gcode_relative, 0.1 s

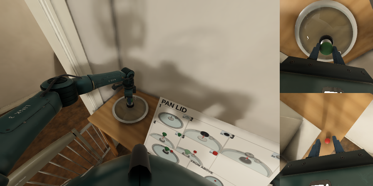R 202 -498 898, 44 13 -89, 28 -96 0, 40. L 578 69 945, 1 1 -100, 100 4 1, 40. Base. Head 0 42. Camera 113 0 1432, 74 0 -67, 0 -100 0

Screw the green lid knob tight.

T2 G91 G1 X0.0 Y0.0 Z0.0 A0.1 B0.3 C-11.9 S30.5
